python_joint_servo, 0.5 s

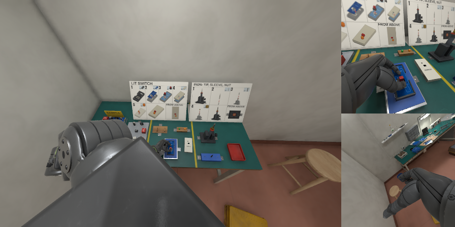R joints 15 129 13 131 75 -69 172, 460 -348 664, 91 16 -37, 7 -97 -25, 81, tips 13 -10 103, 18 89 104, 3 90 105, -11 90 102, -24 88 86. L joints -40 39 -17 111 -47 -29 143, 304 261 47, 48 -49 -73, -68 -73 4, 11, tips 13 -22 104, 13 -56 106, 5 -36 60, -8 -34 53, -18 -33 48. Torso joints 883. Base. Head 45 51. Camera 104 54 748, 44 45 -78, 71 -70 0
right.servo_j([0.267, 2.246, 0.235, 2.279, 1.308, -1.208, 2.999])
right.gripper.move(0.081)
right.move_thumb(0.013, -0.010, 0.103)
right.move_index(0.018, 0.089, 0.104)
right.move_middle(0.003, 0.090, 0.105)
right.move_ring(-0.011, 0.090, 0.102)
right.move_little(-0.024, 0.088, 0.086)
left.servo_j([-0.698, 0.674, -0.296, 1.938, -0.819, -0.506, 2.494])
left.gripper.move(0.011)
left.move_thumb(0.013, -0.022, 0.104)
left.move_index(0.013, -0.056, 0.106)
left.move_middle(0.005, -0.036, 0.060)
left.move_ring(-0.008, -0.034, 0.053)
left.move_little(-0.018, -0.033, 0.048)
torso.move(0.883)
base.move(0.000, 0.000, 0.000)
head.move(0.790, 0.889)

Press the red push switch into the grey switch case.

left.servo_j([-0.739, 0.699, -0.288, 2.012, -0.793, -0.547, 2.471])
left.gripper.move(0.012)
left.move_middle(0.005, -0.037, 0.062)
left.move_ring(-0.008, -0.033, 0.055)
left.move_little(-0.018, -0.032, 0.050)
